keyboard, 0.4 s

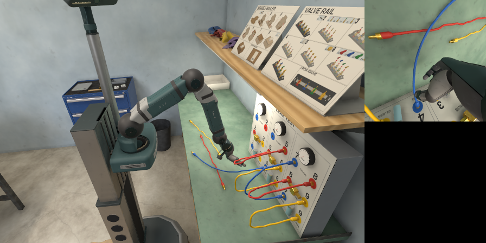R 294 816 838, 75 53 -39, -12 69 71, 23, tips 15 20 124, 15 73 125, 6 43 74. Base. Camera 909, -3 52 86, 100 6 0

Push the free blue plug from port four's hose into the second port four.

> a100 r12 w14 i14 e18 j3 x1
